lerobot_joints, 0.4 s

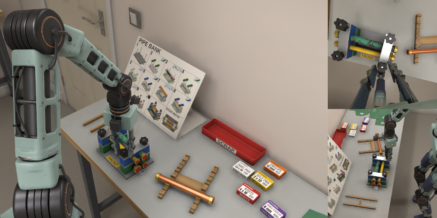R joints -46 25 -27 122 18 37 164, 395 157 123, -1 -1 -100, 39 -92 0, 38. Torso joints 425. Base. Camera -139 -493 974, 59 51 -63, 66 -75 0
{"j1.pos": -46.2, "j2.pos": 25.0, "j3.pos": -26.5, "j4.pos": 122.1, "j5.pos": 18.0, "j6.pos": 37.3, "j7.pos": 164.1, "grip.pos": 28, "t1.pos": 425.4, "forward.pos": 0.0, "left.pos": 0.0, "turn_left.pos": 0.0}

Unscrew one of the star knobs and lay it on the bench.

{"j1.pos": -45.8, "j2.pos": 24.7, "j3.pos": -26.1, "j4.pos": 122.2, "j5.pos": 18.0, "j6.pos": 37.1, "j7.pos": 162.9, "grip.pos": 15, "t1.pos": 425.4, "forward.pos": 0.0, "left.pos": 0.1, "turn_left.pos": 0.0}
